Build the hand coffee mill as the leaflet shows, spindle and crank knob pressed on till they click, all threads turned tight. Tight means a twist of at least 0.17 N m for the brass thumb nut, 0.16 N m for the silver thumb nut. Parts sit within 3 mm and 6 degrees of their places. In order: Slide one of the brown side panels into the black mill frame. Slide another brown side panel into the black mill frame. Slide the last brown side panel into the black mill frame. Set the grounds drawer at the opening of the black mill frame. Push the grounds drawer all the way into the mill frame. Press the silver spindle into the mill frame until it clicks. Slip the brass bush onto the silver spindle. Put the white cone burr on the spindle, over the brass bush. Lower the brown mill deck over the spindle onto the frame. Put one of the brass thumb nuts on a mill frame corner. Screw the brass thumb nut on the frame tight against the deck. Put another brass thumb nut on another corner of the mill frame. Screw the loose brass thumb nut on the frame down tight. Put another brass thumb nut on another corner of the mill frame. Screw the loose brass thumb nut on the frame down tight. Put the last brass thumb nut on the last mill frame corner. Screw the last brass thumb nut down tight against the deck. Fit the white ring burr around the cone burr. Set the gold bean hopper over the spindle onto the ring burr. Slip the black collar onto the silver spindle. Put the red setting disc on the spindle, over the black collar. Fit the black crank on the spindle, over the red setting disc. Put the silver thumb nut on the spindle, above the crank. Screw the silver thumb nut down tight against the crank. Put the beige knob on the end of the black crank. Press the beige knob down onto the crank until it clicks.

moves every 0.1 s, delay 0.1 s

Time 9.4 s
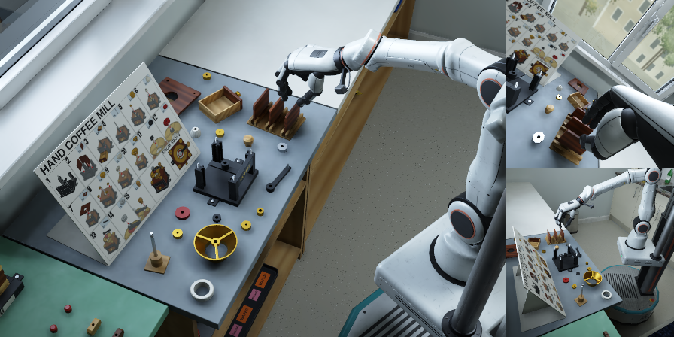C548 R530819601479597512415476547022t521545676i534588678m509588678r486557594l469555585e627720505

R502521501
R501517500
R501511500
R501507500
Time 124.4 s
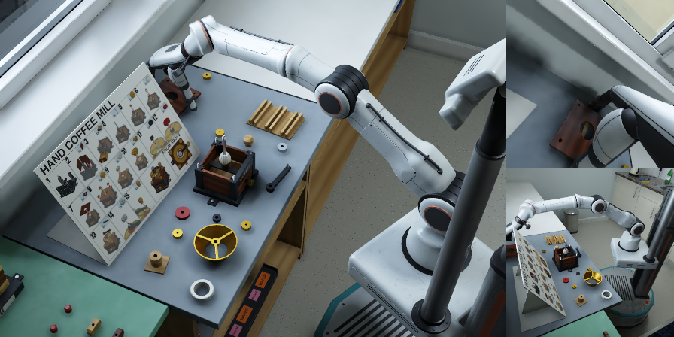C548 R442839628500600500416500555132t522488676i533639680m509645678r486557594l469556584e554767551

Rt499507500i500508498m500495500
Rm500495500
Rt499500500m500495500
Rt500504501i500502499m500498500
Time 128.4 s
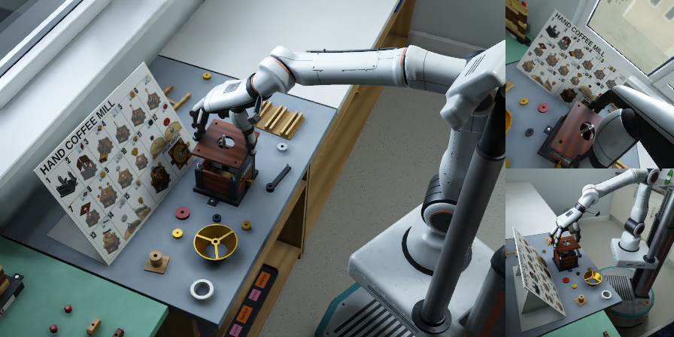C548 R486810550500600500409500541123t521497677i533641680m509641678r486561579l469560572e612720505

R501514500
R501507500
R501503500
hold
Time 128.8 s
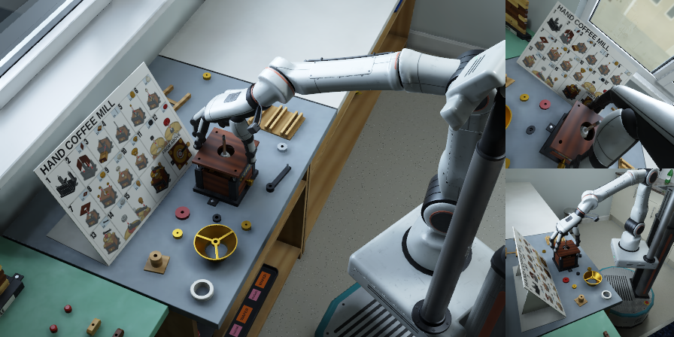C548 R486815550500600500409500541123t521497677i533641680m509641678r486561579l469560572e611720505

hold
hold
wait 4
R501502499499500501500
R500504498498500501500
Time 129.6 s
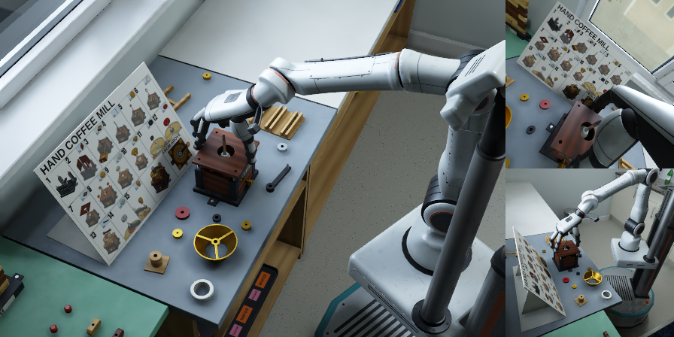C548 R486815549499600499409500541123t521497677i533641680m509641678r486561579l469560572e611720505

R500504499498501501500
R501502500
R501502501500500500500
R500502501
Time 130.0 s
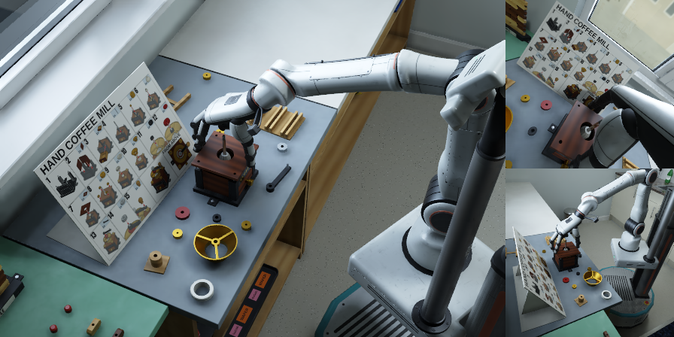C548 R486817549499600498409500542123t521497677i533641680m509641678r486561579l469560572e610720506

R500502501
R501502501
R501503501
R501503500
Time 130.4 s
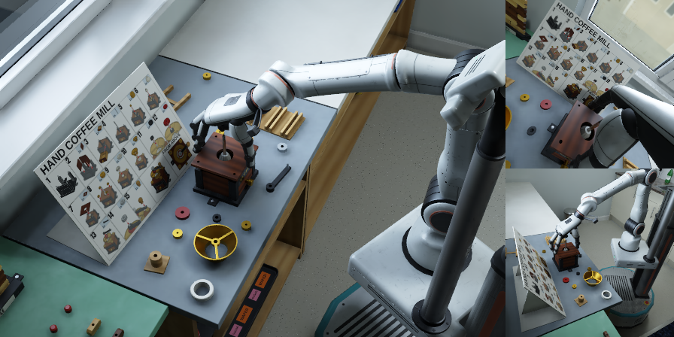C548 R485818550499600498409500542122t521497677i533641679m509640678r486561579l469560572e609720506

R502501499
Rt501517501i500497500m500493500
R500498500i500498500
Rt501517500i500498499m500496500
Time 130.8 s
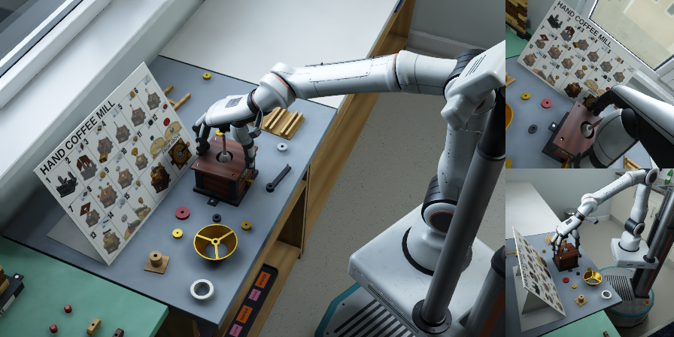C548 R486819549499600498409500542108t521503678i533634681m509630678r486561579l469560572e610720506

Rt501517500i500497499m500496500
Rt501518500m500496500
Ri500498500m500496500
R500496501
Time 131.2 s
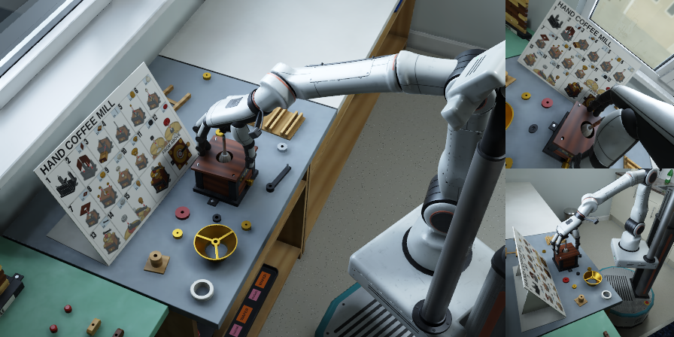C548 R486819549499600498409500542105t521504677i533631680m509628678r486561579l469560572e610720506

R501493500501500501500
R500493500502500503500t501519500i500497500m500496500
R498496501502499503500t501519499i500496499m500496499
R498498502502499502500t501519499m500496499
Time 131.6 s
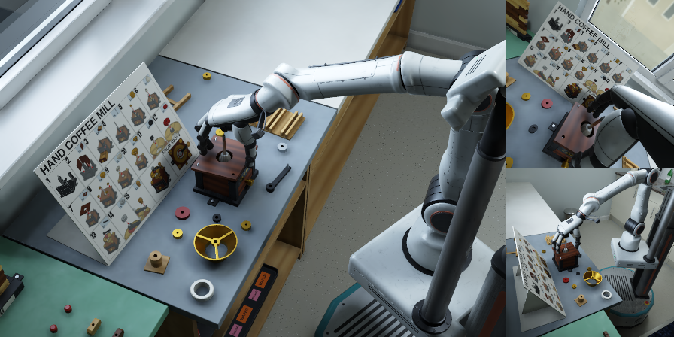C548 R487818549497600500409497541096t521507677i533627680m509622678r486561579l469560572e612720505

Ri500498499
R497497502500500501500
hold
hold
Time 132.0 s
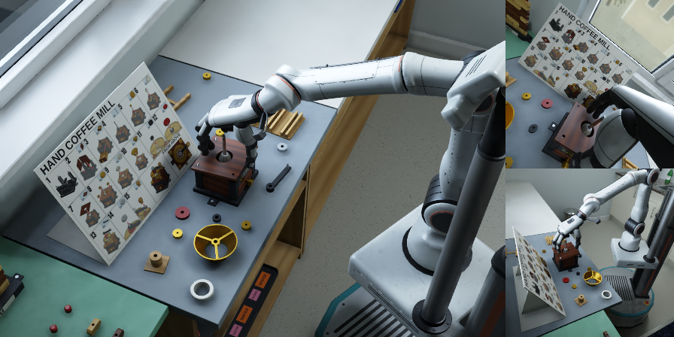C548 R487818549496600500409497541094t521507677i533625679m509620677r486561579l469560572e612720505

R500500500500500500500
hold
Rt501523499i500495500m500494500
R498498502i500494500m500493500
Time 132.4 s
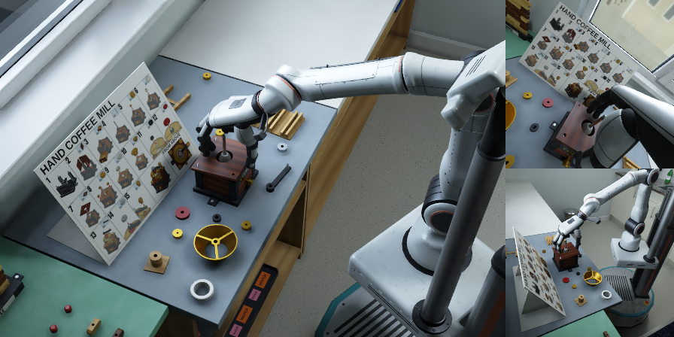C548 R488818548497600499409498541090t521510677i533624679m509619677r486561579l469560572e612720505

hold
hold
Rl500499500
hold
hold
hold
Rl500501500
hold
hold
hold
hold
hold
hold
hold
Rl501500500
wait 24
Rr501500500
hold
hold
hold
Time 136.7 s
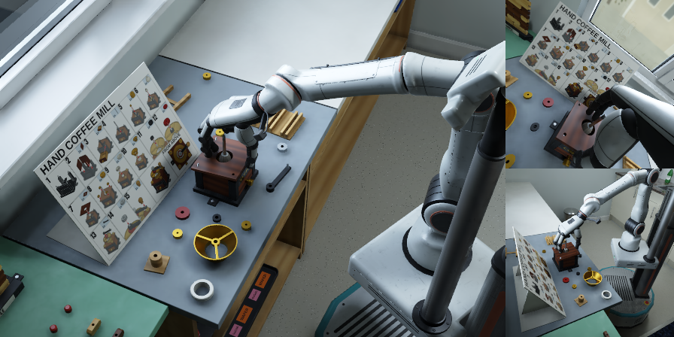C548 R488818548497600499409498541084t521511677i533619679m509613677r486561579l468560572e612720505

Rr499500500
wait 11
R499498502l500499500
R500497501t501516499i500502500m500503500r500499501l500499502
Rt500502501i501508500m500511501r500499502l501497504
Rt500489500i501512499m500517501r501495509l502496508
R499498501t500487499i501511499m500515500r500498508l501498506
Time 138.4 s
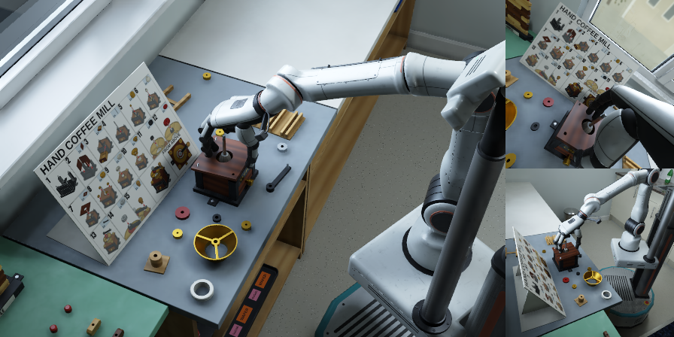C548 R488818548497600500409497541091t521511677i533625679m509621678r486560582l469557575e613720504

Rt500488499m500509500r499499506l501499504
Rt500495500r499500503l501500502
Rr500500503l501500502
Rr500500503l500500503
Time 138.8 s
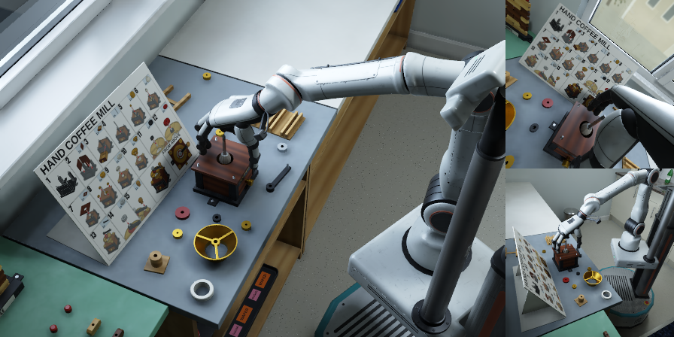C548 R488818548497600500409497541114t521498677i534633678m509633678r486557590l470555581e613720504

R501497501t500501500r500500503
R501491501l500500502
R501483500
R501472500r500500501
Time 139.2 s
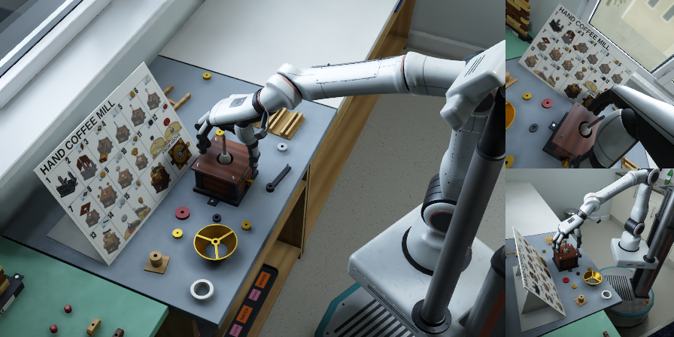C548 R488815548497600500409497541113t521499677i534633678m509633678r486557593l469555584e614720504

R501465500
R501462500
R502466500
R502475500
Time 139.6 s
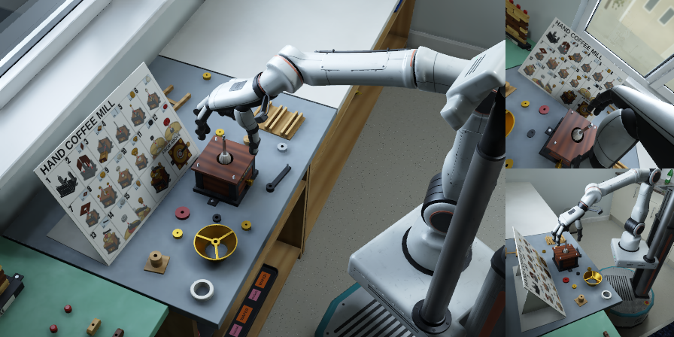C548 R488800548496600500409497541113t521499677i534633678m509633678r486557594l469555584e618719502

R501485500
hold
hold
hold
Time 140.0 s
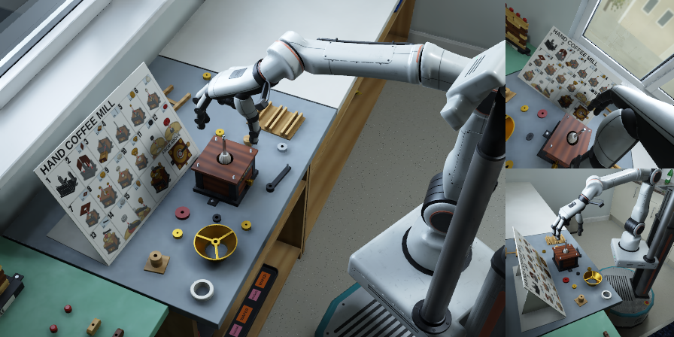C548 R488795548496600500409497541113t521499677i534633678m509633678r486557594l469555584e618720502

hold
hold
hold
R500499501
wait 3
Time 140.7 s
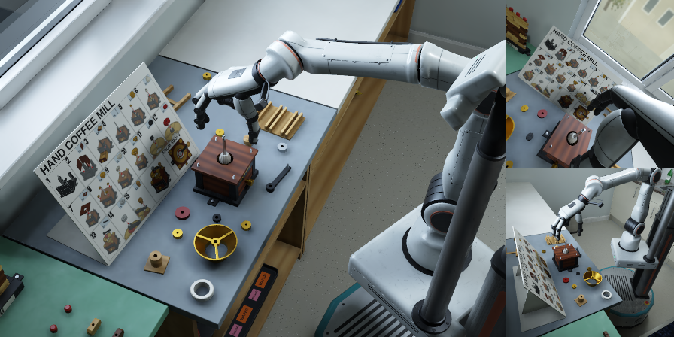C548 R488795549497600500409497541113t521499677i534633678m509633678r486557594l469555584e618719502

Ri499501500
Rt500497500i497504500m499484497
Rt500492500i493509500m498455481
Rt501488499i491512499m499435449
Rt500489498i491509498m501451442
Rt500493499m502479458
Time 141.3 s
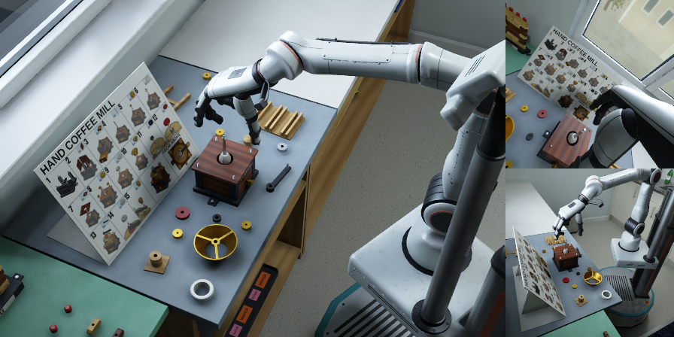C548 R488795549496600500409497541099t521489676i525646677m507571639r486557594l469555584e618719502

Rm501495483
Ri500501500m500499491
Rm500500494
hold
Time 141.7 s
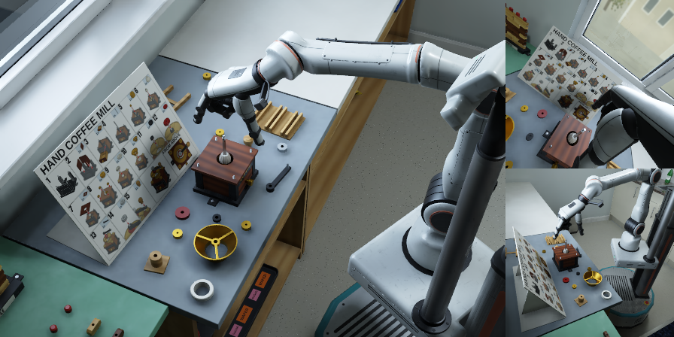C548 R488795549496600500409497541100t521484675i522649676m509561608r486557594l469555584e618719502

R501500500t500506502i500498501
R500501499500499500500t500512502i500493502
R498503496500497500500t500514501i500489501
R494506492500495500500t500510500i500488501
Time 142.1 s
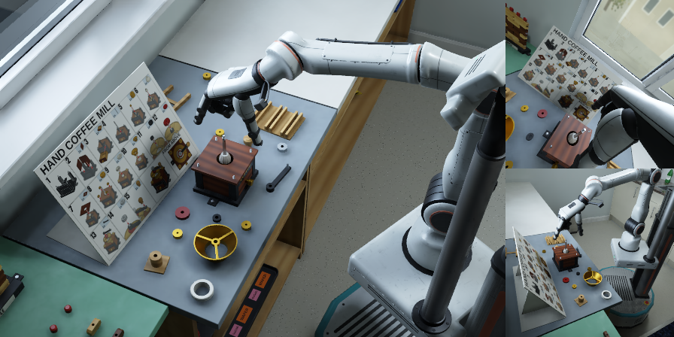C548 R487796548497600500408497540087t521494677i522643678m509562606r486557594l469555584e617719503

R491509488500493500500t500508499i500488500
R488513484500490500500t500511500i500488500
R486515481500488500500t500511500i500488500
R485516479500487500500t500512500i500488500
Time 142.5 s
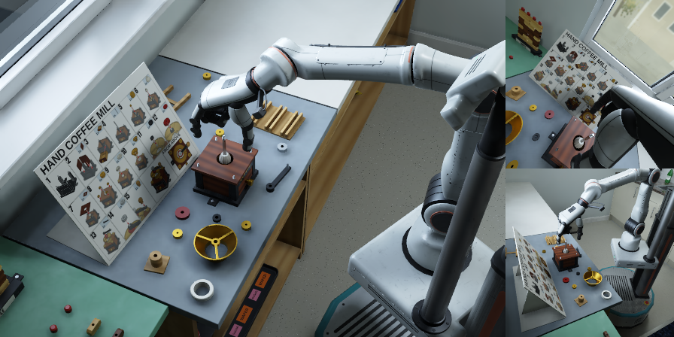C548 R483801542497600500404498528065t521507677i522626678m509562606r486557594l469555584e613720504

R484516479500487500500t500510500i500488498
R484517478499487500500t500508498i499488491
R484517478499487500500t500508493i501488483
R484517479499488500500t500510485i502489482
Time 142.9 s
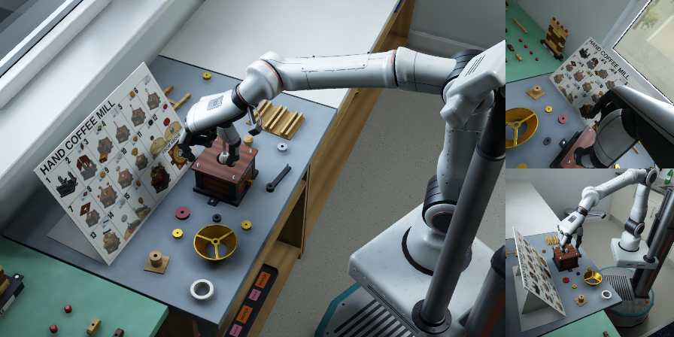C548 R476808532499600500400499508043t522520676i521608671m509562606r486557594l469555584e605720506

R484516479500488501500t500507486i502490489
R485516479500487501500i500497496
R485517478499486500500t501506492i500497499
R484517478499487500500t501505494
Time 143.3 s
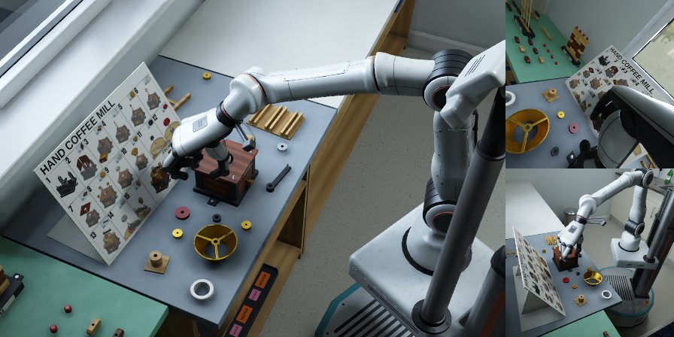C548 R468816523500600500401500488029t522529660i524598657m509561606r486557594l469555584e596722508

R484517478500487501500
R484516478500487501500t501502499i500499500
R485516479499488500500
R487514482499489500500t501503500
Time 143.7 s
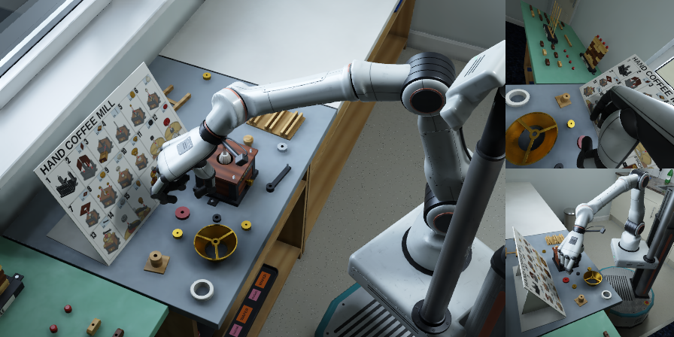C548 R461824513500600501405500468023t523535655i524596657m509561606r486557594l469555584e585725509

R489512485499491501500i500498499m500500499
R493510490499494501500i500499500
R497509494500497501500
R499507497
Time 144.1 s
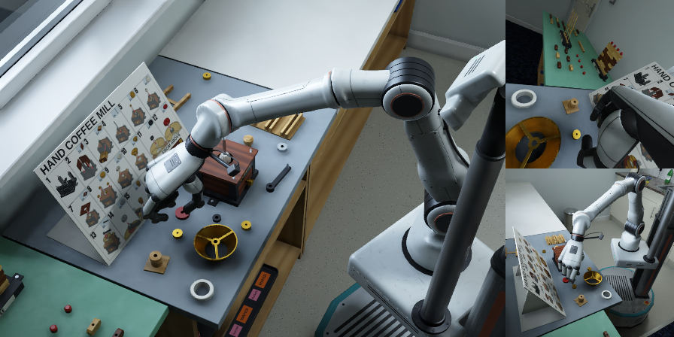C548 R457829507501600500410501457020t524537655i524595656m509561605r486557594l469555584e579728509

R500504499
R501502500499500500500
hold
R501500500
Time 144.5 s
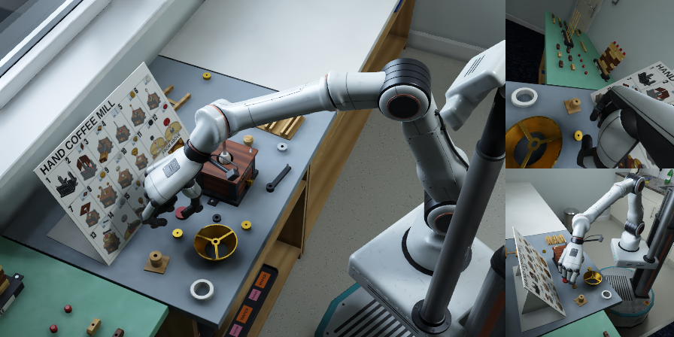C548 R456831507500600500410500457020t524537655i524596657m509561605r486557594l469555584e578728510

hold
hold
hold
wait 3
R502505501
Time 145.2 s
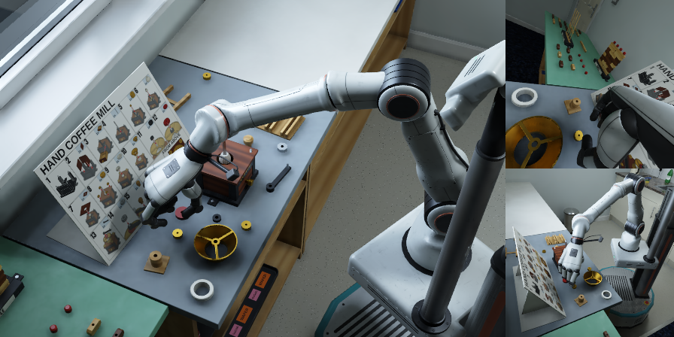C548 R456832507500600500410500457020t524537655i524596657m509561605r486557594l469555584e578728510

R502512501
R501521501
R501526501
R502526501501500501500
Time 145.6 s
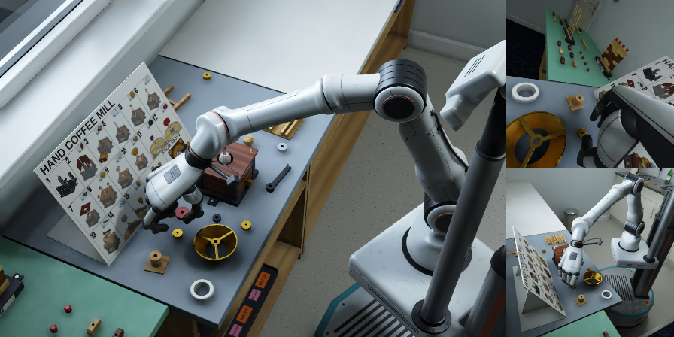C548 R456840507501600500410500457020t524537655i524595657m509561605r486557594l469555584e575730510

R502519501
R501513500
R501509500
hold
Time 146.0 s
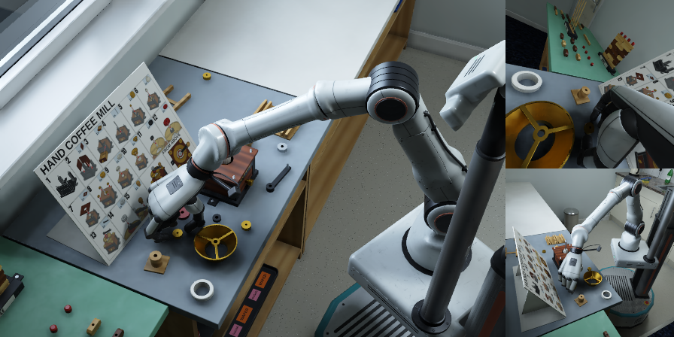C548 R456847507500600501410500457020t524537655i524595657m509561605r486557594l469555584e573731511

R501500500
hold
Rt500502500i500497500
Rt501504500i501495500
Rt501504500
Rt500504500i500495500
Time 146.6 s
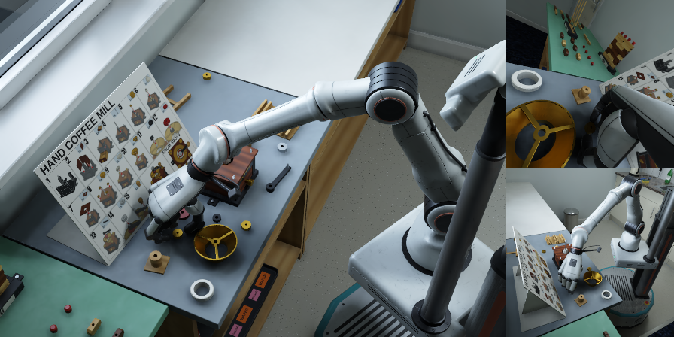C548 R456848507499600500410500457016t524540655i525592656m509561605r486557594l469555584e573731511

Ri500495501
Rt500502500
Rt500503500i501495500m500501501
Rt500503500i501495500
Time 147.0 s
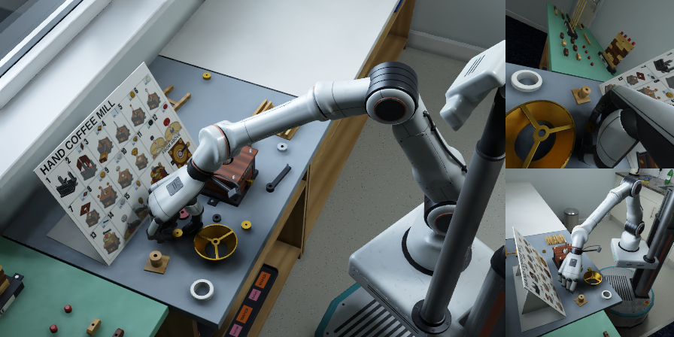C548 R456847507499600500410500457010t524543655i525587657m509561605r486557594l469555584e573731511

Rt500500499i500499499
Rt500502498i500498498m500500499r500500499l501500499
Rt500504498i500496498m500499495r500500496l501501496
Rt501505498i501495498
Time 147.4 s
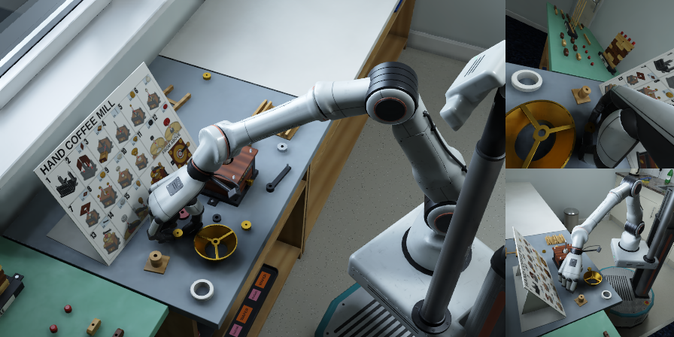C548 R456848507500600501410500457009t524544654i525586656m509562605r486557593l470555584e573732511

Rm500500495r500500496l501501496
Rt501506498i501495498m500500495r500500496l501501497
Rr500500496l501501497
Rm500500496r500501496l500501497
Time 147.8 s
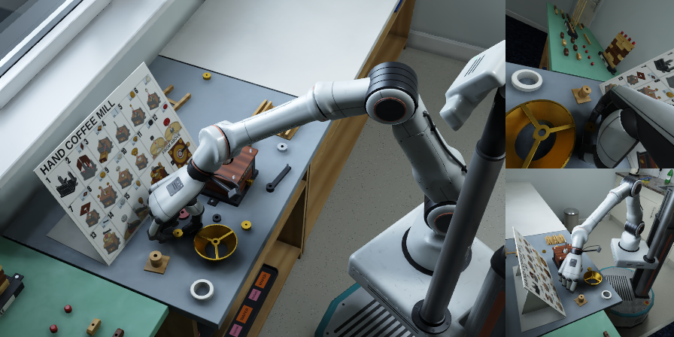C548 R456848507500600501410500457007t525545654i526585656m509561597r486557587l470557579e573732511

Rm500500496r500501496l500501497
R501498500
R501493501m500501496r499501496l500501497
R502486503500502500500
